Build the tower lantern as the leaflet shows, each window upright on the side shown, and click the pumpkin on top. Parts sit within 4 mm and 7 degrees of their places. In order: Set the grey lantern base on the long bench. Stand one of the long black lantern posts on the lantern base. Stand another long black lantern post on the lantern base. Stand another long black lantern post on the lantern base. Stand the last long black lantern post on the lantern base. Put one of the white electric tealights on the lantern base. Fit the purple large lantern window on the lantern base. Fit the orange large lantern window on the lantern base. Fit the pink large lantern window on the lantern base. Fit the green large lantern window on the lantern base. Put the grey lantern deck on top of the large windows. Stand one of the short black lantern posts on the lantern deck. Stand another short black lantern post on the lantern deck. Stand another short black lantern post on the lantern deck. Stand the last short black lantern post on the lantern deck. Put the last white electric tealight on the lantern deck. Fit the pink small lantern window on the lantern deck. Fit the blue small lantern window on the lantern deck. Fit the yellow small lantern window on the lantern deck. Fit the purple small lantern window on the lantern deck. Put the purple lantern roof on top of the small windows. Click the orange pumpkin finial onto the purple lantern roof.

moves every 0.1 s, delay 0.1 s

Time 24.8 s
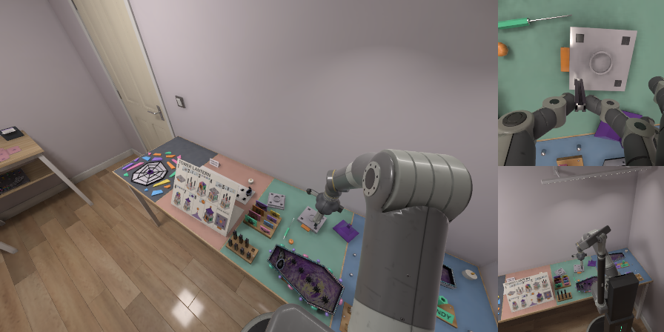C542 R588693367503600503569495573008t500482675i530594677m500514677r470594676e562555299 E533542

hold
R499499500501501500500
hold
R500500500
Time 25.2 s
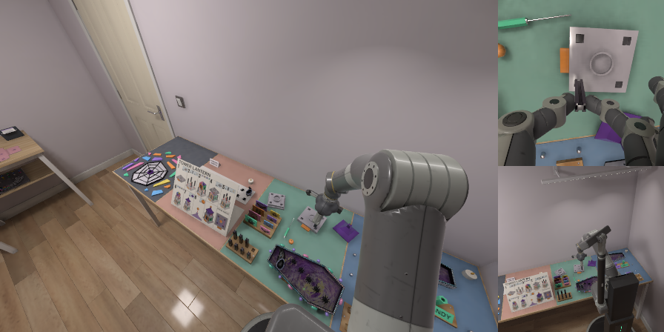C542 R588693367503600504569495572008t500482675i530594677m500514677r470594676e562554299 E533542

hold
R501502498500499500500
R502503497499499500500
R503504497499499500500
